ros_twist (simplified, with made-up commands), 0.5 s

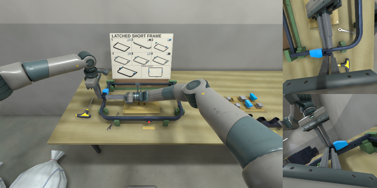R 660 219 83, -1 100 0, 80 1 -60, 10. L 660 270 90, 0 0 -100, -100 0 0, 8. Base. Head 0 45. Camera 138 2 638, 70 0 -71, 0 -100 0

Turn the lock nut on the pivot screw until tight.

right_twist: {linear: {x: 0.001, y: -0.001, z: 0.000}, angular: {x: 0.00, y: 1.32, z: 0.00}}
right_gripper: {position: 0.000}
left_twist: {linear: {x: 0.000, y: 0.000, z: 0.000}, angular: {x: 0.00, y: 0.00, z: 0.00}}
left_gripper: {position: 0.000}
cmd_vel: {linear: {x: 0.000, y: 0.000}, angular: {z: 0.000}}
head: {pan: 0.00, tilt: 0.00}
